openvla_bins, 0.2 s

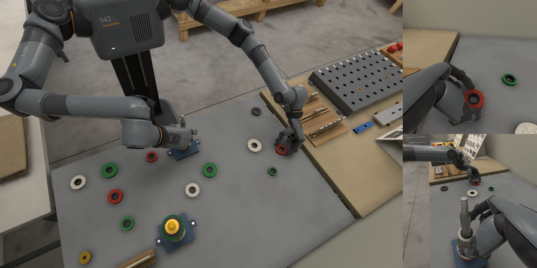R -66 -7 706, -3 -9 100, 97 24 5, 25, tips 16 18 124, 26 75 125, 6 43 74, -13 40 66. L 344 59 845, -49 72 50, -74 -64 21, 24, tips 17 -19 124, 26 -74 125, 6 -45 65, -13 -42 58. Camera 1555, 6 -49 -87

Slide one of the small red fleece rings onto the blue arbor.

128 128 128 128 128 128 68 128 128 128 128 128 128 128 128 128 128 128 128 128 128 128 128 128 128 23 128 128 128 128 128 128 128 128 128 128 128 128
